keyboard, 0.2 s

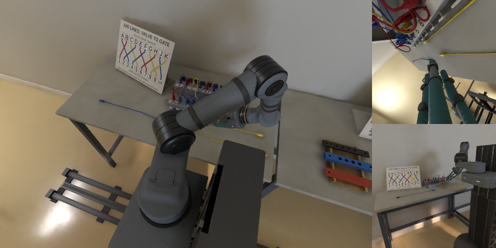R 82 701 524, -75 55 35, 53 83 -17, 30. Base. Camera 796, 0 82 57, 100 0 0

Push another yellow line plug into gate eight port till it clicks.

> a6 f22 s15 i1 e3 j7
